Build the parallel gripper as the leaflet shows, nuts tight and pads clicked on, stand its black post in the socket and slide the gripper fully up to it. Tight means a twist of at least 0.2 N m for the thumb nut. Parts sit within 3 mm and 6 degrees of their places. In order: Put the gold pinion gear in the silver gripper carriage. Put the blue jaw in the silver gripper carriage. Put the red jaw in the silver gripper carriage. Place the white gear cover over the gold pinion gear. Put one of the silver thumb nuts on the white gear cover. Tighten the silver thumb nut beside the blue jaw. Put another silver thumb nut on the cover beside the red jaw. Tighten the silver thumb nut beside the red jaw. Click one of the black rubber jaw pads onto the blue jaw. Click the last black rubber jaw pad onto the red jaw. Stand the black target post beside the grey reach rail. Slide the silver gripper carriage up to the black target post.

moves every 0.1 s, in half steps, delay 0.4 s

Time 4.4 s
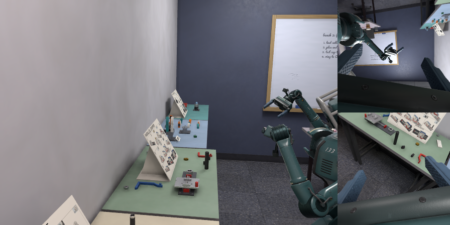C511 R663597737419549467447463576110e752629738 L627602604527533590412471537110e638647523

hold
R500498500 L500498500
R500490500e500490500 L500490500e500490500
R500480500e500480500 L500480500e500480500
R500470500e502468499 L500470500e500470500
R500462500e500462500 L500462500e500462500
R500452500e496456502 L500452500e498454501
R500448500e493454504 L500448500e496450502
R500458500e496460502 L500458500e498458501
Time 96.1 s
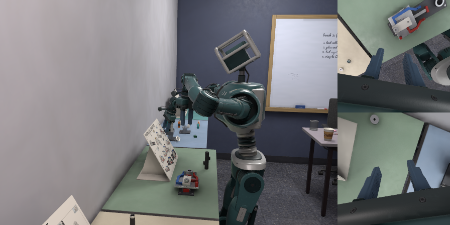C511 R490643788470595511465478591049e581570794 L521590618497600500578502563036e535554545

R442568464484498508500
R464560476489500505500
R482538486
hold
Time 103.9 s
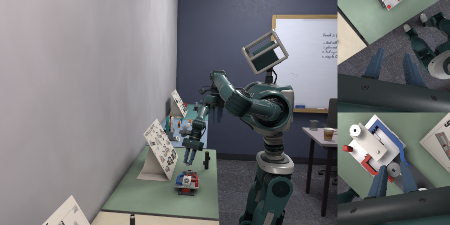C511 R525653642474591469424500565024e559588728 L555587608500600500579500561036e564552536

hold
hold
hold
hold
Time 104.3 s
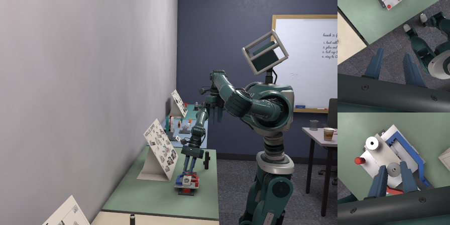C511 R524659633475591468421500561024e558592722 L555587608500600500579500561036e564552536

hold
R498500501
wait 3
R503506501501500497500
R505514502
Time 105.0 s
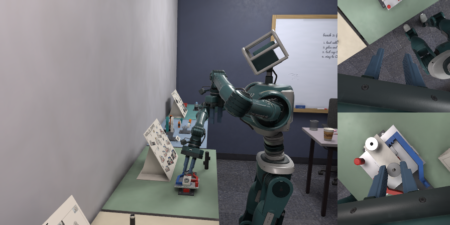C511 R524659633474591468421500562024e558592722 L555587608500600500579500561036e564552536

R505514502
R501508502
R500508500
R500510500
hold
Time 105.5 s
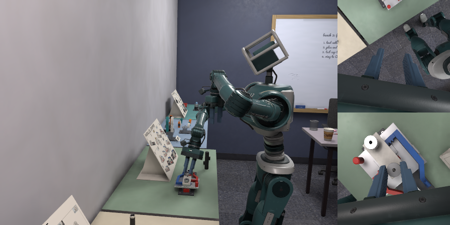C511 R525661633476592468421500561024e558592722 L555587608500600500579500561036e564552536

hold
R500506500502514499500
R500506500502530499500
R500506500500536500500
R500506500500536500500
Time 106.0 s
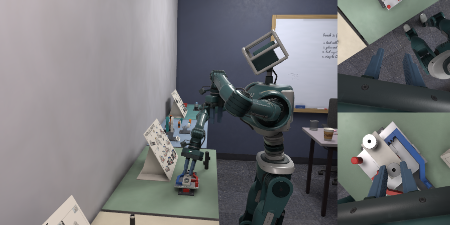C511 R524662633475591468421500562024e559593722 L555587608500600500579500561036e564552536

R500504500500536500500
R500502500502536499500
R500500500502536499500
R500496500500534500500
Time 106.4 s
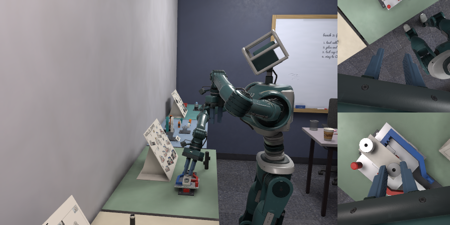C511 R524662633469591473435500576024e559595720 L555587608500600500579500561036e564552536

R500494500500522500500
hold
hold
R500494500501500502510
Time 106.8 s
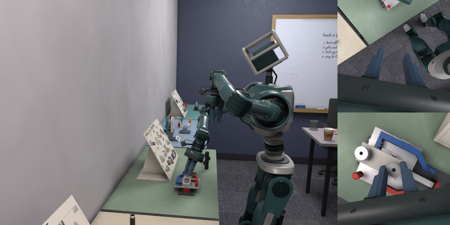C511 R524662634465592482454500589024e559597717 L555587608500600500579500561036e564552536

R500494500501500502509
hold
R503502501
R500504500502492499500
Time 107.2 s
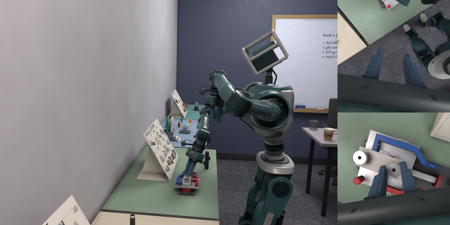C511 R524662634463592485463500593024e559598715 L555587608500600500579500561036e564552536

R500504500518458500500e490474494
R499504503535420503500
R499504503540400505500
R501504502539396503500
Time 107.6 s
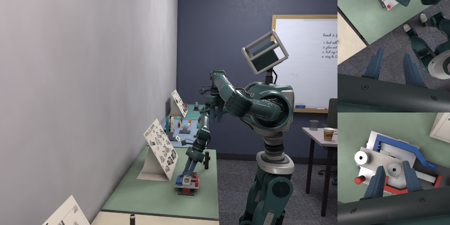C511 R524661634463592485462499593033e559597715 L555587608500600500579500561036e564552536

R499502503538394501500
R500502500536392500500
R499504503533392499500
R499504503531392500500
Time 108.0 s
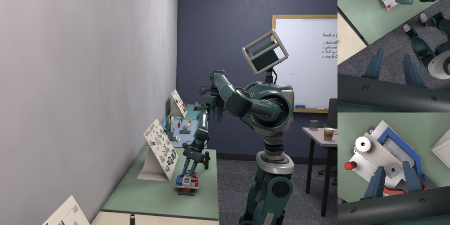C511 R524662634469594487419480555033e556588712 L555587608500600500579500561036e564552536

R500502500529392499500
R500502500527390496500
R500504500524390495500
R498504501522388496500
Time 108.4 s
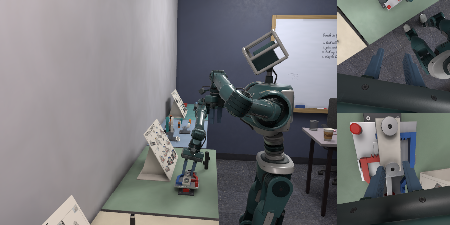C511 R524662634476597490404475486033e554583709 L555587608500600500579500561036e564552536

R500502500520388495500
R501502502519388493500
R501504502516386492500
R500504500513386491500
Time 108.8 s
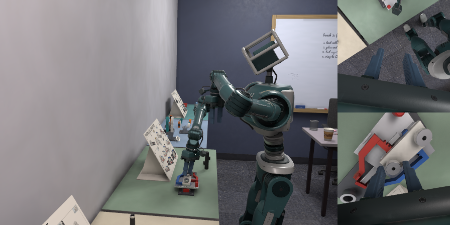C511 R525663634485599494445486418033e554580705 L555587608500600500579500561036e564552536

R500502500509388491500
R500502500508394489467
R500502500505432493500
hold
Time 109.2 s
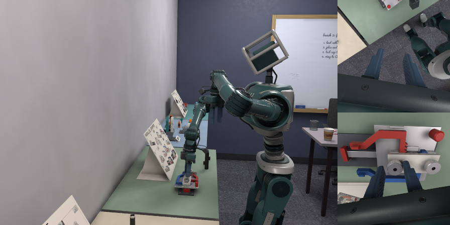C511 R525664634493600497522499402033e554580701 L555587608500600500579500561036e564552536

R494500505501496502500
R494500505501508502500
R495500507501550502500
R495500507501594502500
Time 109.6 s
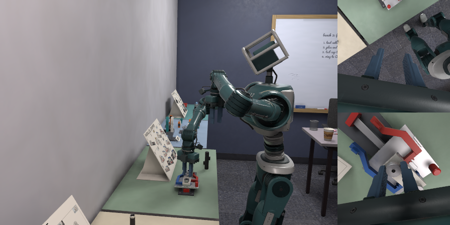C511 R526664633501600500579499439025e555582698 L555587608500600500579500561036e564552536

R494500505501616502500
R494500505501620502500
R494500505501624502500
R495500504502624504500
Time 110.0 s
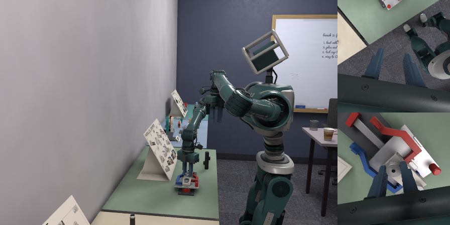C511 R526664633501600500565499424025e555582698 L555587608500600500579500561036e564552536

R495500504502622504500
R495500504501622502500
R495500503501622502500
R495500503501624502500e499492498
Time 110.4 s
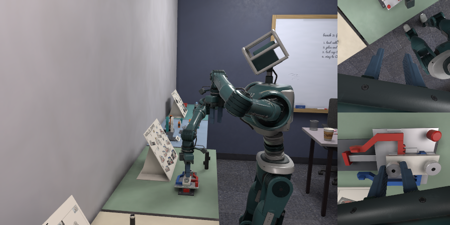C511 R526664633501600500485500401025e555582698 L555587608500600500579500561036e564552536

R495500503502624504500
R494500501502622504500
R492500502500622504500
R492500502500624504500
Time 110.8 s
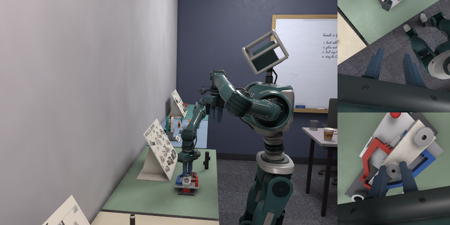C511 R526664634501600500415501448024e555582698 L555587608500600500579500561036e564552536

R492500502500624504500
R492500502500622504500
R490500503500622504500
R490500503500624504500
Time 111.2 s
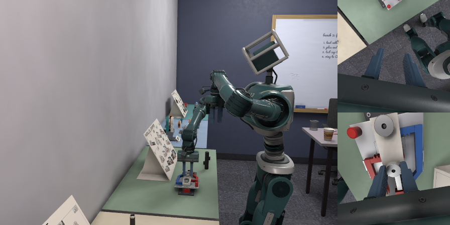C511 R526664634501600501402501520024e555581698 L555587608500600500579500561036e564552536

R490500503502622504500
R488500503502624504500
R491500504502624504500
R491500504502624504500
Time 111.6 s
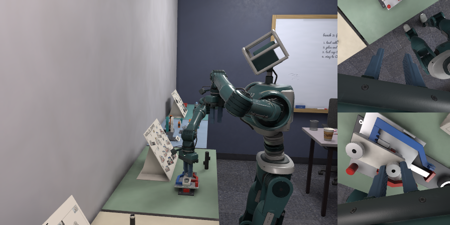C511 R526664634502600500453501588024e555581698 L555587608500600500579500561036e564552536

R491500504502624504500
R491500504502614504500
R491498504502576504500
hold
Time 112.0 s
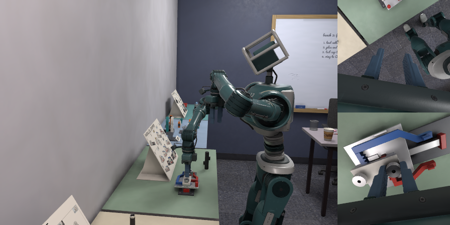C511 R526664633502600500537499593024e555581698 L555587608500600500579500561036e564552536

hold
hold
R491498504501502502510
R491498504501502502509
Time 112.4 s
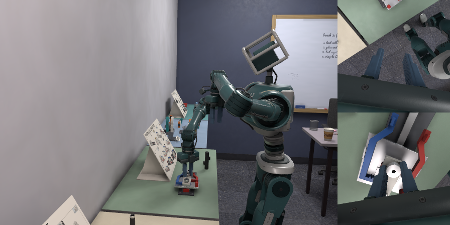C511 R526664633501600500590499544024e555581698 L555587608500600500579500561036e564552536

R493500504501502502500
R500500500
R502500499501476502500
R500500500500430500500
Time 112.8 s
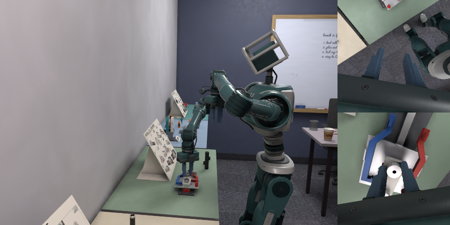C511 R525664634501600500591499541033e555581698 L555587608500600500579500561036e564552536

R500500500500394500500
R500500500502382499500
R500500500502382499500
R500500500501382497500
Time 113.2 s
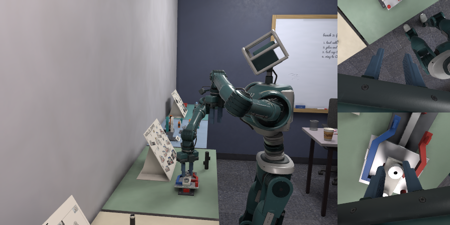C511 R525664634500600500585500552033e554581698 L555587608500600500579500561036e564552536

R500500500499380498500e499494498
R500500500500380500500
R500500500500380500500
R500500500502380499500
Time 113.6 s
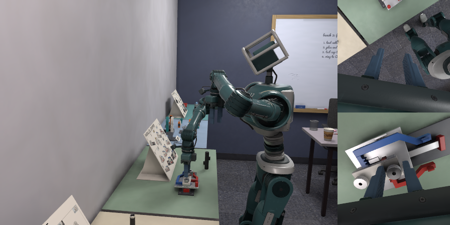C511 R525664634500600501518499598033e555581698 L555587608500600500579500561036e564552536

R500500500501380497500
R500500500499382498500
R501500502499380498500
R499500503500380500500
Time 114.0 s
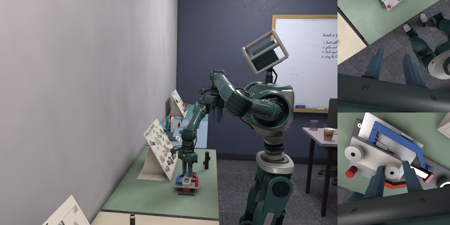C511 R525664634500600500436500577033e555581697 L555587608500600500579500561036e564551536

R498500501502382499500
R499500498502380499500
R502500499499380498500
R502500499499382498500
